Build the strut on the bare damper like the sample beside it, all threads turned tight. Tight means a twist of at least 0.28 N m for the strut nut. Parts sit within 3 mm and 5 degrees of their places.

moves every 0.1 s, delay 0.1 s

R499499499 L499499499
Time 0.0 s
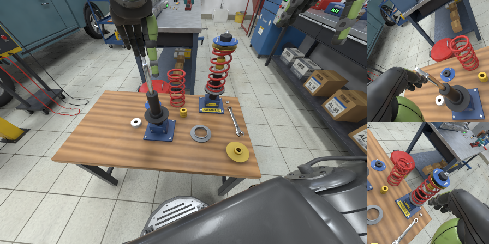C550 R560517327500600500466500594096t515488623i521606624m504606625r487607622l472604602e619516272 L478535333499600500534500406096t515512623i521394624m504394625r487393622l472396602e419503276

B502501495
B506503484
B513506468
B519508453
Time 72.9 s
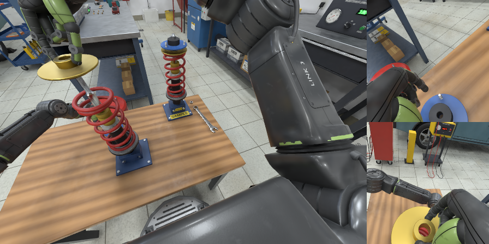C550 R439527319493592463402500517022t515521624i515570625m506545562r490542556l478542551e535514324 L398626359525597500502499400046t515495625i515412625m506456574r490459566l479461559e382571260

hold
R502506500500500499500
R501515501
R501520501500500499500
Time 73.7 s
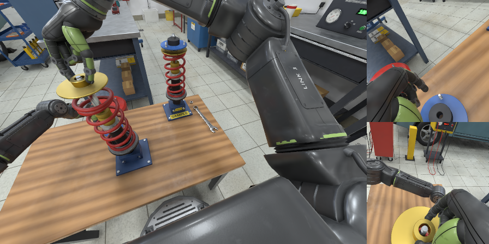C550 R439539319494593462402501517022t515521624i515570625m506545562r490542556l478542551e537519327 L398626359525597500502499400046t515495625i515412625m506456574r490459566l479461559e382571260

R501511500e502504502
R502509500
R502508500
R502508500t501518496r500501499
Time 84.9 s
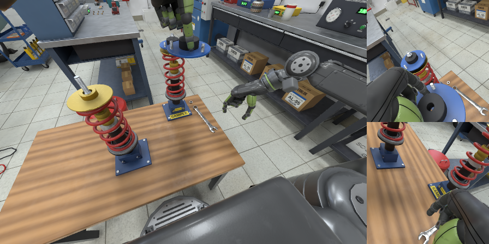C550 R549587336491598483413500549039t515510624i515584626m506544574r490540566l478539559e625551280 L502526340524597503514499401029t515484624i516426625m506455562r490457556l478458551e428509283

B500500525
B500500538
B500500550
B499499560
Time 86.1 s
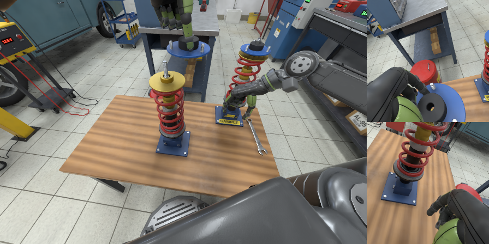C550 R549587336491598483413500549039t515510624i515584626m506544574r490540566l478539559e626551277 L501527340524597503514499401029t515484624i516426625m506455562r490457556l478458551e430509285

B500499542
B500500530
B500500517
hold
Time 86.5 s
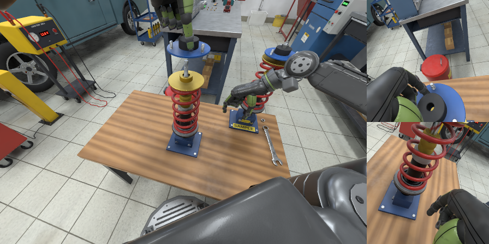C550 R549587336491598483413500549039t515510624i515584626m506544574r490540566l478539559e625551279 L501526340524597503514499401029t515484624i516426625m506455562r490457556l478458551e429509284

hold
hold
hold
hold
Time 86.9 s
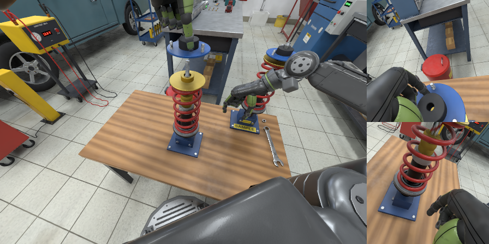C550 R549587336491598483413500549039t515510624i515584626m506544574r490540566l478539559e625551280 L501526340524597503514499401029t515484624i516426625m506455562r490457556l478458551e428509283

L498503499
L499508498
L499510498
L498509499
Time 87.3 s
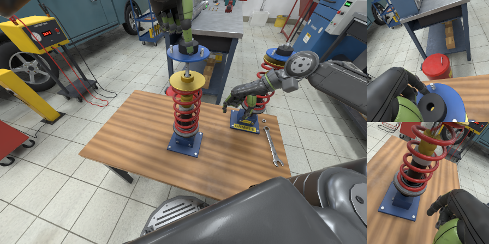C550 R549587336491598483413500549039t515510624i515584626m506544574r490540566l478539559e625551280 L501529340524597503514499401029t515484624i516426625m506455562r490457556l478458551e427510284

L498509499
L499508499
L499508499
L499508499
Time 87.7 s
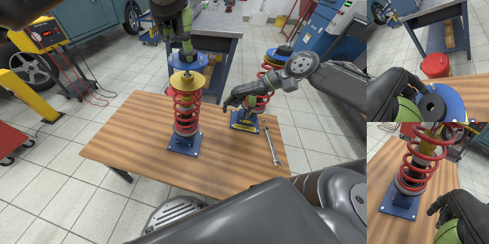C550 R549587336491598483413500549039t515510624i515584626m506544574r490540566l478539559e625551280 L501534340524597503514499401029t515484624i516426625m506455562r490457556l478458551e426512285

L499509498
L499511498
L499512499
L499512499
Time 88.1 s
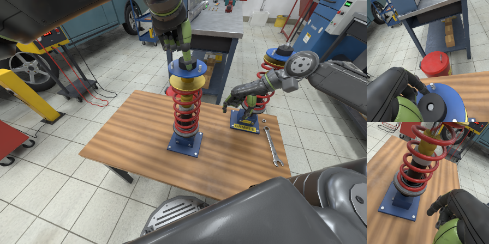C550 R549587336491598483413500549039t515510624i515584626m506544574r490540566l478539559e625551280 L501540340524597503514499401029t515484624i516426625m506455562r490457556l478458551e424515286

L499511499
L499508498
L499503498
hold
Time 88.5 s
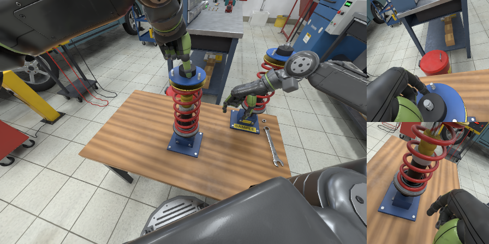C550 R549587336491598483413500549039t515510624i515584626m506544574r490540566l478539559e625551280 L501544340524597503514499401029t515484624i516426625m506455562r490457556l478458551e423517287

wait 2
Rt500498500i500503500
Rt500491501i500510501
Rt500484500i500517499
Rt500482499i500517498
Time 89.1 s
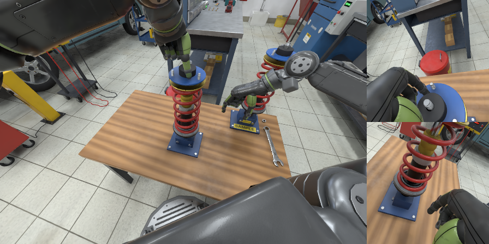C550 R549587336491598483413500549049t515504625i515591626m506544574r490540566l478539559e625551280 L501544340524597503514499401029t516484624i516426625m506455562r490457556l478458551e423517287

Rt500487498i500511498
hold
hold
hold
L499498499
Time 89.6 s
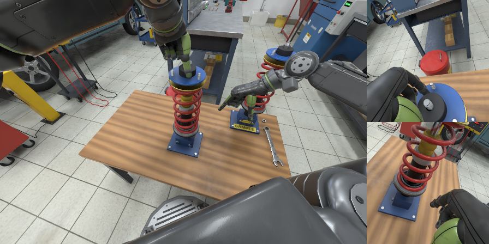C550 R549587336491598483413500549071t515488623i515604624m506544574r490540566l478539559e625551280 L501544340524597503514499401029t515484624i516426625m506455562r490457556l478458551e423517287

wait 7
R501499499t500501500i500499500 Lt502474495i502525494
R509500497t500512501i500488501 L499500499t501488498i501512498
R519502494t500515501i500488501 Lt500501500i501500500
R530503492t500514498i500490499 Lt500502500i501498500
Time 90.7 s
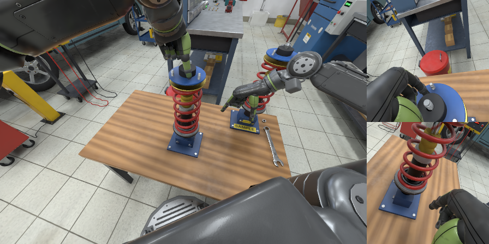C550 R552587336491598483413500549060t515495624i515596626m506544574r490540566l478539559e625551279 L501544340524597503514499401029t516485624i515425625m506455562r490457556l478458551e423517287

R537504491500501500500t500511492i500490489 L499498499t500504500i500496500
R544505490501502499500t500512484i500488483 L497490498t500510500i500489500m500501503r500502502l500501502
R549505491501502499500t500510485i501490484 L494481497i500489500m500502507r500501504l500501503
R553506494501503499500t501511490i502491492e502507470 L488472495t500505500i500493500m500501509r500503505l501502506
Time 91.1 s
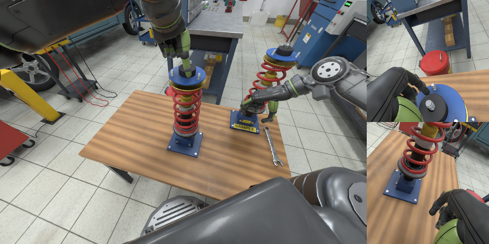C550 R569589332491598484414500550034t516513613i515579612m506544574r490540566l478539559e628552266 L500542340524597503514499401041t515492625i516417626m506456564r490458557l478459552e423517286

R553507498502503499500t501508497i501497499 L483466493i499498500r500501506l500501504
R552508502502503498500t500503499i500498499r500500499 L477462490500499499500t499499500m500500505r500500504l500500503
R551510506502504498500t500502500i500495500r500501500 L472460486501500498500m500500503r500499503l500500502
R550511512502505498500t500502500 L469462484501500495500t500499500r500500502
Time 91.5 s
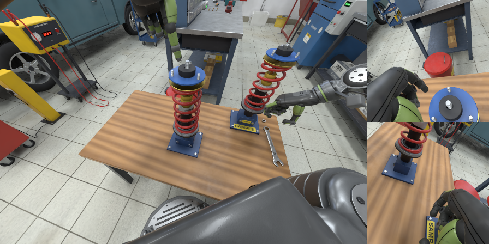C550 R595594333491599488417499555023t516521607i516573608m506544574r490540565l478539559e628554255 L491525336526597504515500401045t515494624i515413626m506457573r490459564l478460557e417511281

R548512516502505498500r500500501 L469466483501500492500r500500502
R546514520502505497500t500502500 L469467484501500492500l501500501e476495482
R544516524503505497500t500501499i500498499 L469467484501500494500r500500501
R541518528503505497500t501504498i501494498m500500498r500500498l500500498 L476472487
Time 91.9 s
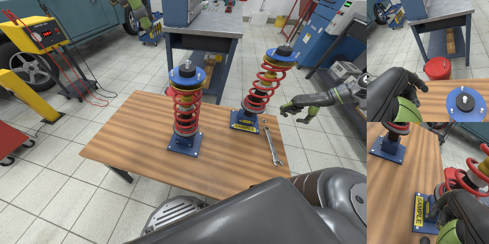C550 R614599340492599491421499561018t516523607i517569608m506544574r490540566l479539559e628554258 L480512329535593505515500401044t515494624i515413626m506457574r490459565l478460558e409509275

R536521531503506497500t500501499i500498499m500500501r500500499l501500500 L484480492l500501501
R527526536503506497500i500502501m500500501r500500501 L492489497
R517529540504507497500t500499501r500500501l500500501
R502531541504507496500
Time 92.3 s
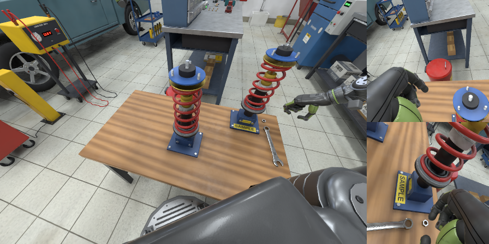C550 R628610354495600496426499568016t517525606i517568607m506544574r490540566l479539559e627553271 L474505326536593505515500401044t515494624i515413626m506457574r490460566l478461559e406507271

R491533539503506496500
R482534535502504497500
R479533530502503498500
R482528521
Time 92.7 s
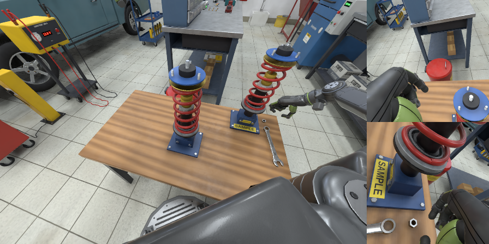C550 R625625370499600499432500573017t517525606i517569608m506544574r490540566l478539560e622553287 L474505326536593505515500401044t515494624i515413626m506457574r490460566l478461560e406507271

R487521512
R493511504
L499499498
R499499499
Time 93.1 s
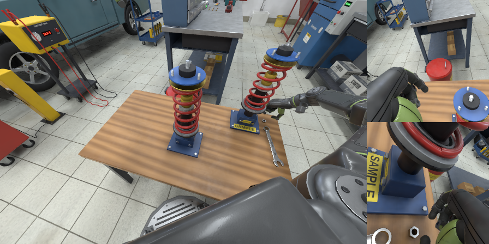C550 R621633375500600500432500574017t517525606i517569608m506544574r490540566l478539560e618554295 L474505326536593505515500401044t515494624i515413626m506457574r490460566l478461560e406507271

hold
hold
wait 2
R498506499
R498514499
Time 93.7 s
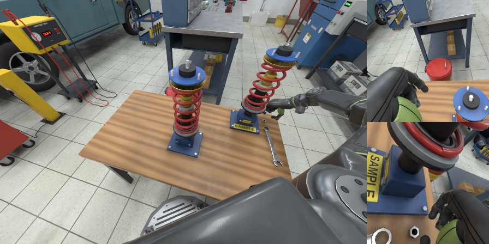C550 R621633375499600500433499574017t517525606i517569608m506544574r490540566l478539560e618555295 L474505326536593505515500401044t515494624i515413626m506457574r490460566l478461560e406507271

R499521500500499500500
R499523500e492516510
R498519499
R499512498
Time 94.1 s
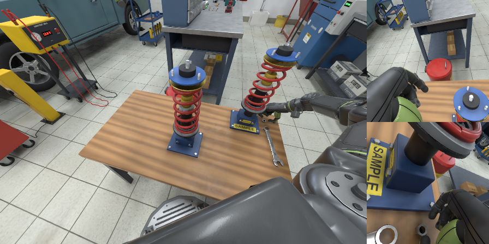C550 R621641375499600500432499573017t517525606i517569608m506544574r490540566l478539560e616558298 L474505326536593505515500401044t515494624i515413626m506457574r490460566l478461560e406507271

R499504500501500500500
hold
hold
Ri499501501
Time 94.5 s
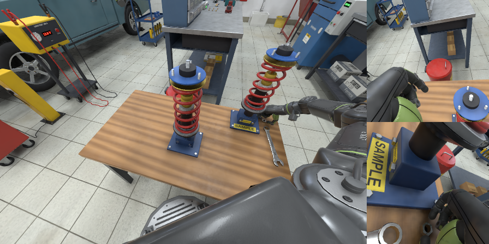C550 R621644376498600502432498573016t517525606i517568607m506544574r490540566l478539560e615561300 L474505326536593505515500401044t515494624i515413626m506457574r490460566l478461560e406507271

Rt501505500i500496501
hold
Ri500496500
Rt500502500i501495500
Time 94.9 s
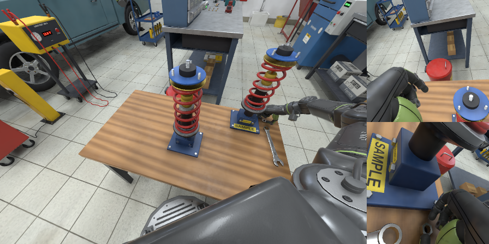C550 R621644376498600502432497573012t517528606i517566608m506544574r490540566l478539560e615561300 L474505326536593505515500401044t515494624i515413626m506457574r490460566l478461560e406507271

Rt500502500i501495500
Rt500502500
Rt500499500i499500500
Rt500501499i500498499m500500499r500500499l501500499
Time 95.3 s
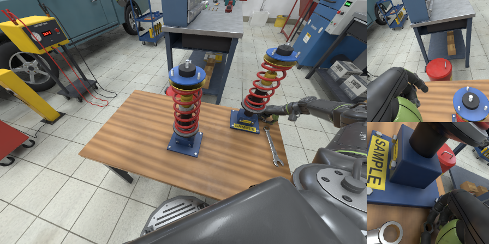C550 R621645375499600501432498573007t517530607i518561608m506544574r490540566l478539560e615561299 L474505326536593505515500401044t515494624i515413626m506457574r490460566l478461560e406507271

Rt501504497i501495497m500500497r500500497l501500497
R499499499t501506497
Rt500503499i501497499m500500497r500500497l501500497
Rt499503498i501496498m500500497r500500497l501501497
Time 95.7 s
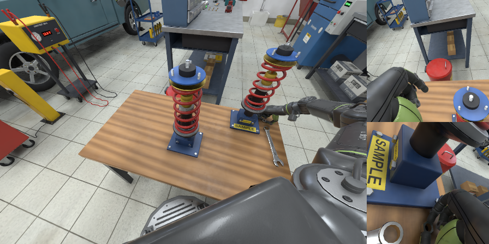C550 R621645375499600501432499573007t518531606i518561607m506544572r490540563l479539557e615561299 L474505326536593505515500401044t515494624i515413626m506457574r490460566l478461560e406507271

Ri501495498m500500497r500500497
Rt500504497i501494497m500500497r500500497l500500498
Rm500500497r500500497l500500498
Rm500500497l500500498
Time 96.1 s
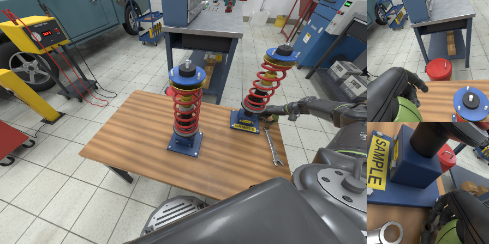C550 R621645375499600501432499573006t518531606i518561607m507544568r490540560l479540554e615561299 L474505326536593505515500401044t515494624i515413626m506457574r490460566l478461560e406507271

Rm500500497r500501498l500501498
hold
Rm500501498r499501499l500501499
R499497499
R500489497t499504498m500501498r499501499l500501499
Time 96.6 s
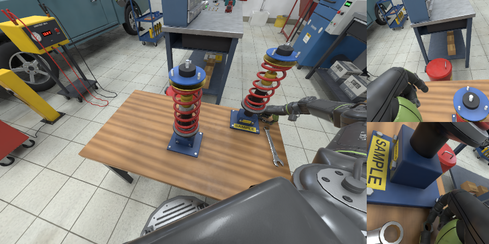C550 R621645375499600501432499573006t519531606i518561607m507544564r490541557l479541552e615561299 L474505326536593505515500401044t515494624i515413626m506457574r490460566l478461560e406507271

R503480494t499502498i501495498
R507472486t498500499i500497499r500502499
R509467477t498499499i500498499m500500501r500501500l500500501
R508465468500499500500m500499503r500501501
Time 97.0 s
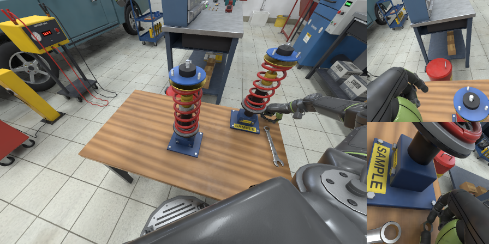C550 R623636371499600501432499573007t518531606i518561608m507545562r490542556l478542551e621555289 L474505326536593505515500401044t515494624i515413626m506457574r490460566l478461560e406507271

R503465461500497500500t500502500i501496499r500500502l501499502
R493467457500496500500
R483471457500497500500t501504499i501495498e510482451
R472476460499497501500m500500499r500500499l500501499
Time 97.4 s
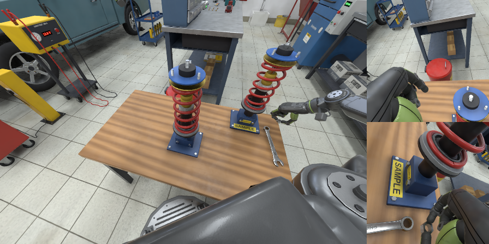C550 R623624356500600501429499571007t517531607i518561608m507544565r490542558l479541553e626550273 L474505326536593505515500401044t515494624i515413626m506457574r490460566l478461560e406507271

R464479463499496501500t500505497i501494497m500501498r500501498
R458482468500495501500t500506497i501493496
R455485472500495501500i501492496l500500499
R451487477499496501500r500500499
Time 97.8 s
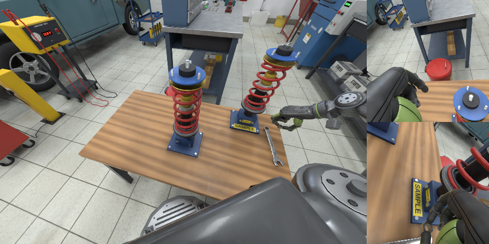C550 R609615341500600501426499567007t518531607i518561608m507545563r490543557l478542552e628542256 L474505326536593505515500401044t515494624i515413626m506457574r490460566l478461560e406507271

R448488482499496500500
R446488488500496500500e498487501
R446489494500496501500t500504497i501494497m500500499e499490510
R446490501500496501500t500502498i501496498m500499500
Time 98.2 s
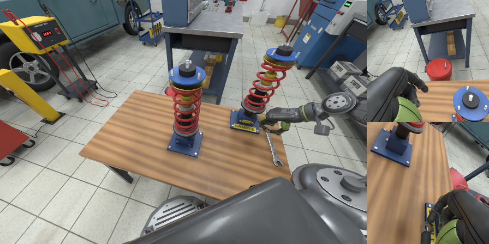C550 R587610332500600501422500562007t518531607i518561608m507545563r490543556l478542551e627536252 L474505326536593505515500401044t515494624i515413626m506457574r490460566l478461560e406507271

R446491506500497501500m500499501r500500501l501500501
R447491510m500499502r500499502l501499502
R452491512500499500500t499502499m500500502
R462492511
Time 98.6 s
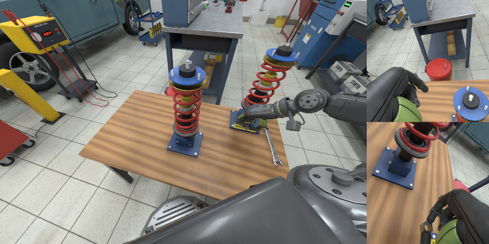C550 R565606334499600501419499558006t518531607i518561608m507544564r490542557l479541552e627537263 L474505326536593505515500401044t515494624i515413626m506457574r490460566l478461560e406507271

R473494508
R486496504
R495498501
hold
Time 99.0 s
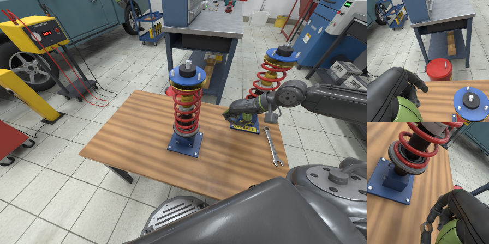C550 R553604338500600500418499558006t517531607i518561608m507544565r490542558l479541553e626542274 L474505326536593505515500401044t515494624i515413626m506457574r490460566l478461560e406507271

hold
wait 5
L499498499
R499495500e500496499 L499494499e501495500
R499489499e500490500 L499489499e501489500
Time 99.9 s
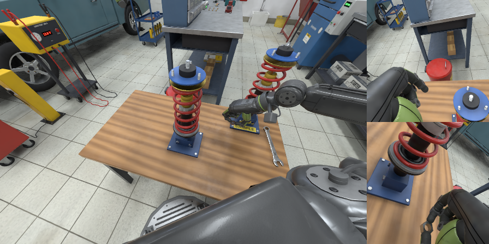C550 R553604338499600500419499558006t517531607i518561608m507544565r490542558l479541553e626541274 L474505326536593505515500401044t515494624i515413626m506457574r490460566l478461560e406506271

R499484499e500484500 L499484499e500484500
R499480500e500481500 L499481499e500480500
R499476500e500478499 L499476500e502477500
R499473499e500478498 L499474500e503476500
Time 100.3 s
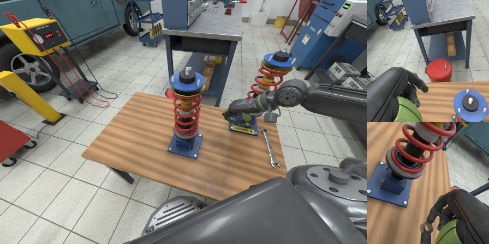C550 R552603338499600501419499558006t517531607i518561608m507544565r490542558l479541553e626542274 L474504326536593505515500401044t515494624i515413626m506457574r490460566l478461560e406506271

R500474499e500479498 L499475499e503477500
R499478500e500480499 L499479498e501480500
R499480500e500481500 L499480499e501481501
R499481499e500481500 L499481500e500481501
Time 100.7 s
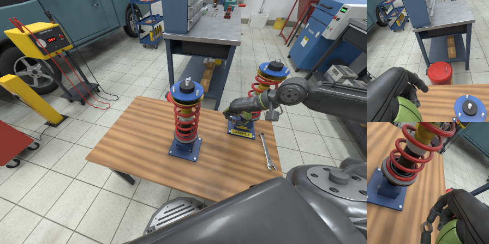C550 R552602338499600501419499558006t517531607i518561608m507544565r490542558l479541553e626540273 L474503326536593505515500401044t515494624i515413626m506457574r490460566l478461560e407504271

R499479499e500479499 L499480499e500480500
R499480499e500480500 L499480499e500480500
R499479499e500480500 L499479499e501479500
R499479500e500480500 L499479499e500480501
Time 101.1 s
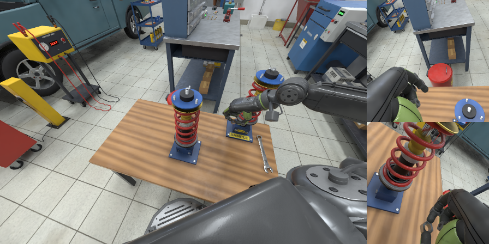C550 R553602338500600500419499558006t517531607i518561608m507544565r490542558l479541553e626542273 L474503326536593505515500401044t515494624i515413626m506457574r490460566l478461560e407506271

R499478500e500479500 L499479499e500480501
R499477499e500478499 L499478499e500479500
R500478499e500479499 L499478499e501479500
R500478499e500480499 L499478498e501479500
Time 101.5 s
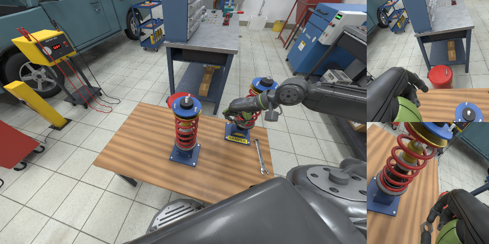C550 R552602338499600500419499558006t517531607i518561608m507544565r490542558l479541553e626542273 L474503326536593505515500401044t515494624i515413626m506457574r490460566l478461560e407506271

R499479499e500480499 L499479498e500480500
R499480499e500480500 L499480498e500480500
R499480499e500480500 L499480499e500480501
R499478499e500479499 L499479499e500479501
